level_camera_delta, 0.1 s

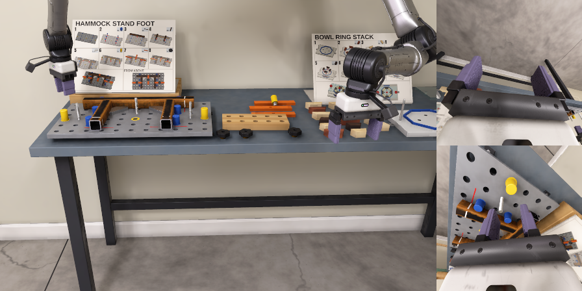R -530 447 1369, 0 100 1, -70 0 71, 41. L 334 414 918, 0 100 0, -98 0 -20, 94. Base. Camera 593, 0 44 90, 100 0 0

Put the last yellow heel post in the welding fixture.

R546480516502515497503 L501500500 B500500500
